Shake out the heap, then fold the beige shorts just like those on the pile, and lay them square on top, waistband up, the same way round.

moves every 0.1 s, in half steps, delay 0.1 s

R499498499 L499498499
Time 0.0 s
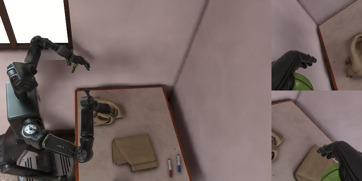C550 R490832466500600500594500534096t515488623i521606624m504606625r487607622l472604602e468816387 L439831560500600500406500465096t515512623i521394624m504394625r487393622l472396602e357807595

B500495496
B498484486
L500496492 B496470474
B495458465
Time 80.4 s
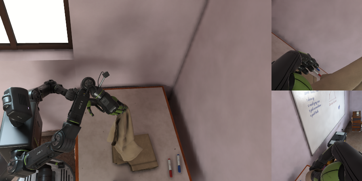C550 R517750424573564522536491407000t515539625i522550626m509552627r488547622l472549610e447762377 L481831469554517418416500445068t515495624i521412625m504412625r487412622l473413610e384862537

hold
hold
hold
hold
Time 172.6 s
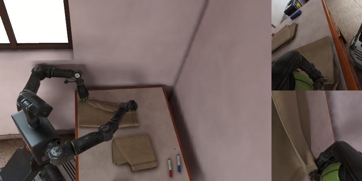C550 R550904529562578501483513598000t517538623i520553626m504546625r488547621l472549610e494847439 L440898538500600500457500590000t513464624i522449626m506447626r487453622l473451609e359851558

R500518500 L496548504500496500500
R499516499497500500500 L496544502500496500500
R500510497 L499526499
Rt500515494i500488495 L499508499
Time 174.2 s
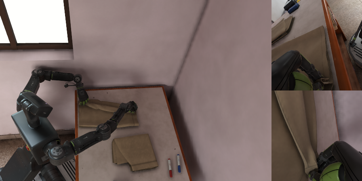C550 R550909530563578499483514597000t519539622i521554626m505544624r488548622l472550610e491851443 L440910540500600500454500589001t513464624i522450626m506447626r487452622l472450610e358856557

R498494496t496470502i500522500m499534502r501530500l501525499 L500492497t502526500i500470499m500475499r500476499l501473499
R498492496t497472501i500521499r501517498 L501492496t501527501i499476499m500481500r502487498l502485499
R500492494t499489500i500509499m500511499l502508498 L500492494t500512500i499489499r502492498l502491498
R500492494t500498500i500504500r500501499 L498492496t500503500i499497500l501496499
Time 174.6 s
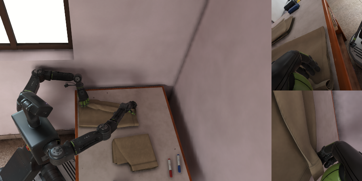C550 R550908530563578499483514597050t515514624i521577626m504579626r487581622l471580610e492850442 L440909540500600500454500589049t515486625i522421626m504422625r487423623l472420610e358856557

R498492496m500501499 L500492497t500499500
R498492496l500501500 L500492497
R498492496t500501500 L501494496
R497492494m500500501 L500494494
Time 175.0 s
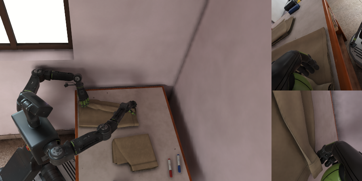C550 R550907530563578499483514597056t515511624i521582626m504582625r487582621l473584609e492850442 L440908540500600500454500589055t515488625i521418626m504418625r488418622l472416609e358855558

R497492494 L498494496
L500492497
R500492494 L500490497
R495472487 L504474493
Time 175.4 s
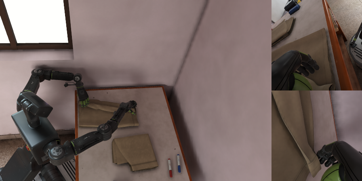C550 R550906530563578499483514597055t515512624i521582626m504582626r487582621l472584609e493849441 L440907539500600500454500589055t515488625i521418626m504418625r488418622l472416609e358855558

R488446478 L507450487
R485432469e526442458 L511436483
R485434469e518442464 L511432483
R485434472e513454466 L510434484
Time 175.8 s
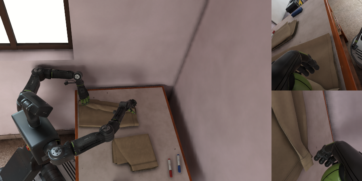C550 R548897526563578500483514598055t515512624i521582626m504582626r487582621l472584609e497840434 L441898538500600500454500589055t515488625i521418626m504418625r488418622l472416609e359852558

R484434473e511456469 L511436488
R485436472 L512436487
R487436473 L511436486
R491456480 L507456490
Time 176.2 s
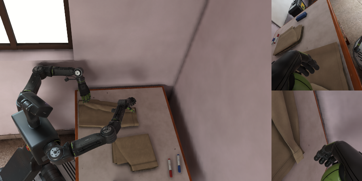C550 R545883520563578500483514598055t515512624i521582626m504582626r487582621l472584609e500829426 L444884535500600500454500589055t515488625i521418626m504418625r488418622l472416609e362847558

R496482490 L501482496
hold
hold
hold
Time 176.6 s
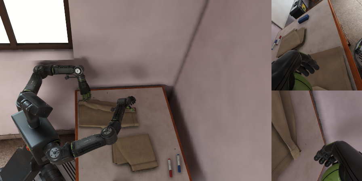C550 R544878518562578499483514598055t515512624i521582626m504582626r487582621l472584609e500826423 L445878534500600500454500589055t515488625i521418626m504418625r488418622l472416609e364845558

R485516510510500498500 L504514496507502504500
R474532522518502498500 L507530496514504505500e521494498
R471540525521502498500 L508536497516506507500
R472536523521500498500 L507532498517504508500
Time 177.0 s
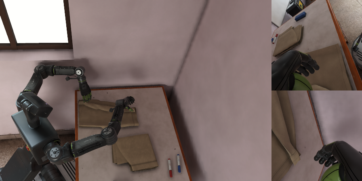C550 R541882521563578504484508598055t515512624i521582626m504582626r487582621l472584609e501828423 L445882534497600505456494589055t515488625i521418626m504418625r488418622l472416609e366844558

R474536522521500498500 L507532496519504507500
R476536519521500498500 L507532496517506505500
R479534516521500498500e507548498 L504532496516506507500
R485532513523500497500e507554493 L503534497517506508500
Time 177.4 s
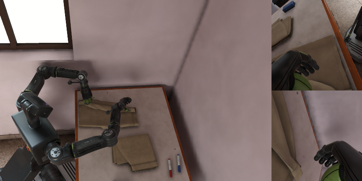C550 R536890527564575516484493598055t515512624i521582626m504582626r487582621l472584609e502834423 L447890534493598518460481589055t515488625i521418626m504418625r488418622l472416609e371845557

R487530510523500497500 L504532496517506508500
R492532506520502497500 L503532494516504507500
R496532502513502498500 L501532496
R497534500 L499534499503502500500
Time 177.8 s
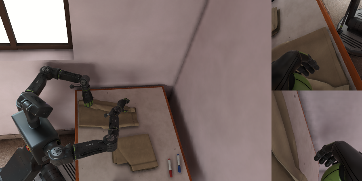C550 R533898530566570527484478596055t515512624i521582626m504582626r487582621l472584609e503848421 L448897534488594530465467588055t515488625i521418626m504418625r488418622l472416609e376845556

R497532503 L497534503
R497532503 L497534503
R499524501 L499528501
R499516501 L497518500
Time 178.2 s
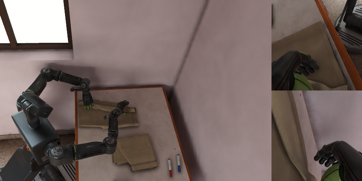C550 R533906531566570528485476596055t515512624i521582626m504582626r487582621l472584609e502855421 L448905535488594532466466588055t515488625i521418626m504418625r488418622l472416609e376849556

L497508500
R499500499
hold
hold
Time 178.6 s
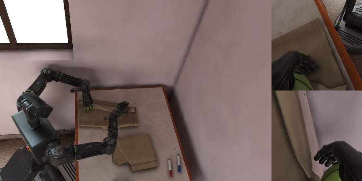C550 R533908531566570528484476596055t515512624i521582626m504582626r487582621l472584609e502857422 L448908535488594532466466588055t515488625i521418626m504418625r488418622l472416609e375850556

R497496503 L499496504
R496496507501498501500 L497494509501500501500
R496496513 L496494516
R498498517500500500500 L495498520
R495498523 L492498526
